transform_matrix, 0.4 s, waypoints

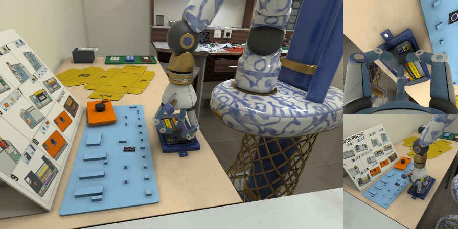R 403 108 35, 0 0 -100, 36 -93 0, 30, tips 0 -28 133, 19 10 133, -18 10 133. Base. Camera 616 563 360, -35 -81 -47, -93 37 5
matrix: 0.934 0.356 -0.003 0.403 0.356 -0.934 -0.002 0.108 -0.004 0.001 -1.000 0.035; gripper: 0.030; thumb: 0.000 -0.028 0.133; index: 0.019 0.010 0.133; middle: -0.018 0.010 0.133
base: 0.000 0.000 0.000

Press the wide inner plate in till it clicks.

matrix: 0.931 0.365 -0.003 0.401 0.365 -0.931 -0.002 0.108 -0.004 0.000 -1.000 0.035; gripper: 0.014; thumb: 0.000 -0.019 0.133; index: 0.012 0.006 0.133; middle: -0.010 0.006 0.133
